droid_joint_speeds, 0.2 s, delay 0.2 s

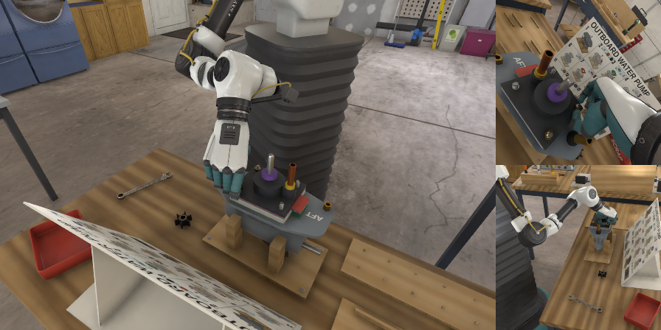R joints -2 39 109 13 -75 45, 428 -450 192, 0 0 -100, 84 -55 0, 7, tips 18 31 106, 18 61 107, 7 43 72, -10 40 64, -22 39 57. Torso joints 450. Base. Camera 797 -609 562, -71 35 -61, 44 90 1

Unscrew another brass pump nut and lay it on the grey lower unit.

[0.10, -0.11, -0.11, -0.20, -0.11, 0.16, 1.00, 0.000, 0.000, 0.000, 0.000, 0.000, 0.000, 0.000, 0.000, 0.000, 0.000, 0.000, 0.000, 0.000, 0.000, 0.000, 0.000, 0.000, 0.000, 0.00]
